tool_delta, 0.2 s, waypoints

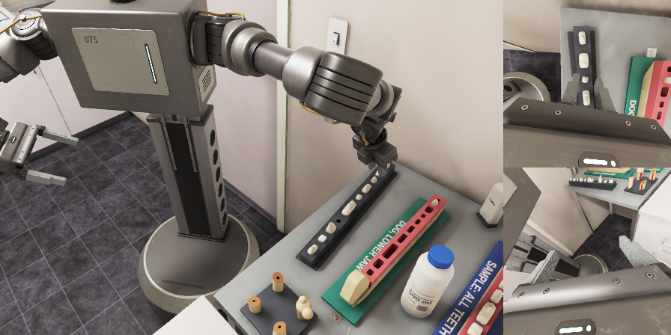R -451 512 624, 84 52 15, 8 15 -99, 110. L 317 684 746, 29 94 19, 54 0 -84, 28. Base. Camera 764, -3 66 75, 100 5 0

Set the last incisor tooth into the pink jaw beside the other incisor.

R500501500 L491500526 B500500500
